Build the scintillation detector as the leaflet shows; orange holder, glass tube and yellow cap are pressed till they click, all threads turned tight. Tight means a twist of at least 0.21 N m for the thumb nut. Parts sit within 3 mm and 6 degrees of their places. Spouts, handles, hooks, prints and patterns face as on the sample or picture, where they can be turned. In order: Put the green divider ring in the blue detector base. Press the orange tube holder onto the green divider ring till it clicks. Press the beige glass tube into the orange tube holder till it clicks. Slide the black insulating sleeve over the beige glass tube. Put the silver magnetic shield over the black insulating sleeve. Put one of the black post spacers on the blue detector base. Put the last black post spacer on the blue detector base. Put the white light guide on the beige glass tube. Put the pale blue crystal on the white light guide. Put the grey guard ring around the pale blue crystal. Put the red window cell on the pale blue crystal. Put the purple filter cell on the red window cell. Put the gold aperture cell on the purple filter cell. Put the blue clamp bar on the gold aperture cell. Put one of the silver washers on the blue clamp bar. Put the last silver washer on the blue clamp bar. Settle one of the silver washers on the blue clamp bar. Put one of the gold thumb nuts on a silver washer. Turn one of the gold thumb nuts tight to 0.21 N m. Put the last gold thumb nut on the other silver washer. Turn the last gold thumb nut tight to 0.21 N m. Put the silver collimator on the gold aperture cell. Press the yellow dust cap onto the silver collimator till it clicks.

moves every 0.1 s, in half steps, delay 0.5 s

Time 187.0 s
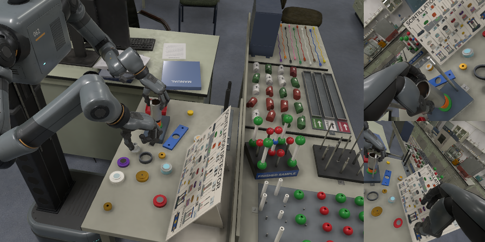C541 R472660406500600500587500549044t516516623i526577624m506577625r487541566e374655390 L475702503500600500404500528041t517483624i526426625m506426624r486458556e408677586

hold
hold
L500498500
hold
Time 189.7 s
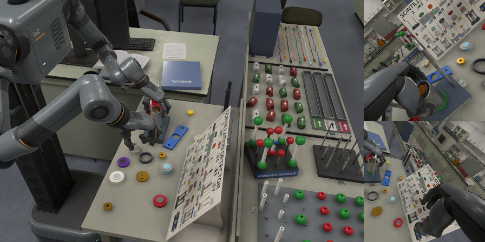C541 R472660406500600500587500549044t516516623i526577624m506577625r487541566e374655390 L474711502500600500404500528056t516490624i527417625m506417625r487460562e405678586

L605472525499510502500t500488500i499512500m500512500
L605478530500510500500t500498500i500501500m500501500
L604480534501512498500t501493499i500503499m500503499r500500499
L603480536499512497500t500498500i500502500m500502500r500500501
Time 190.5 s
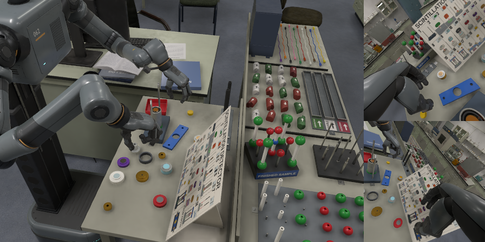C541 R472660406500600500587500549044t516516623i526577624m506577625r487541566e374655390 L500694507499600500407499537034t517479624i526428625m506428625r487460566e422670584

L603492536499512497500
L599498535499512497500
L583510530500510500500t500501500
L560522522500506500500
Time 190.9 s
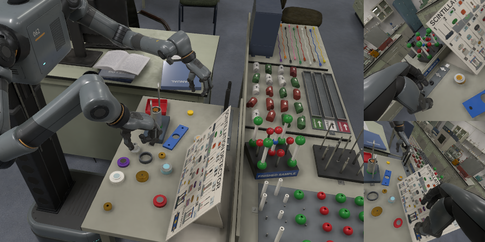C541 R472660406500600500587500549044t516516623i526577624m506577625r487541566e374655390 L522690515499600500411499545028t517475623i525431625m506431624r487460566e433661582

L533520512
L511512505
hold
L499500502501500498500
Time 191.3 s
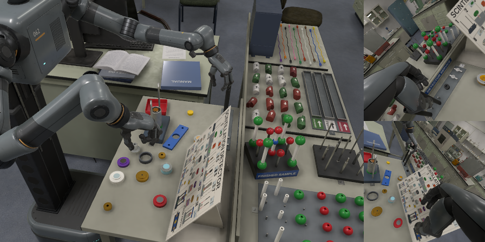C541 R472660406500600500587500549044t516516623i526577624m506577625r487541566e374655390 L545689522499600500415500553029t517476623i526431625m506431624r487460567e445650574

L500500500
L500506500501500498500
L499512497
L498520499501500498500
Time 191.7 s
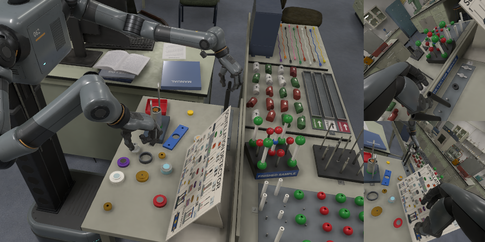C541 R472660405500600500587500549044t516516623i526577624m506577625r487541566e374655390 L554692525499600499417499556029t517476623i526430625m506431624r487460567e450643566

L497526501
L499528502
L500526500
L500518500
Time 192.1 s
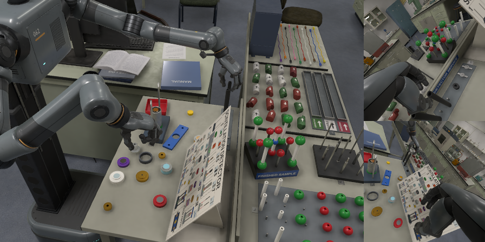C541 R472660406500600500587500549044t516516623i526577624m506577625r487541566e374655390 L554692525500600500417500556029t517476623i526430625m506431624r487460567e449644566

hold
hold
hold
Lt500497500i500503500m500503500
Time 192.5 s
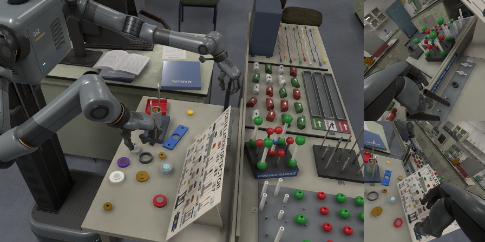C541 R472660406500600500587500549044t516516623i526577624m506577625r487541566e374655390 L553697525501600500417500556029t517476623i526430625m506431624r487460567e449645565

Lt500495500i500505500m500505500
Lm500505500
L500500500t500496500i500505500m500505500
Lt500497500i500505500m500505500
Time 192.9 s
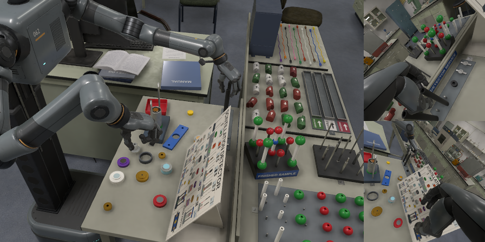C541 R472660406500600500587500549044t516516623i526577624m506577625r487541566e374655390 L553700525501600500417500556029t517476623i526430625m506431624r487460567e449646565

Lt500497500i500505500m500505500
Lt500496500i500505500m500505500
Lt500496500i500505500m500505500
Lt500498500m500505500
Lt500501500i500500499m500505500
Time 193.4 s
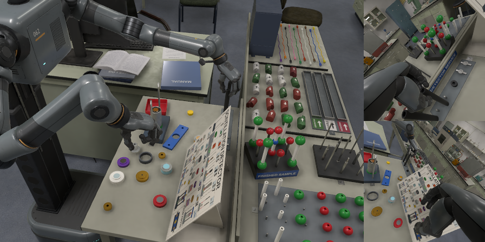C541 R472660406500600500587500549044t516516623i526577624m506577625r487541566e374655390 L553700525501600500417500556019t517471623i525436625m506436625r487460567e449646565

Lt500498499i500503499m500501499
Lt501492498i500504499m500501499r500500499
Lt501488497i499506499m500502498r500500497
Lt501490498
